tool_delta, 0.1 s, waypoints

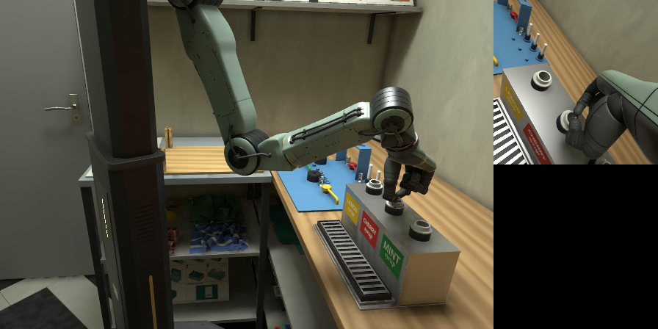R 367 365 717, 0 100 0, 83 0 55, 1, tips 22 41 129, 24 68 131, 8 54 76, -13 51 67. Base. Camera 533, 1 37 93, 100 -3 0

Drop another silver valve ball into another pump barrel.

R501501499500500500503t500497500i499503500m500500502r500500502 B500500500
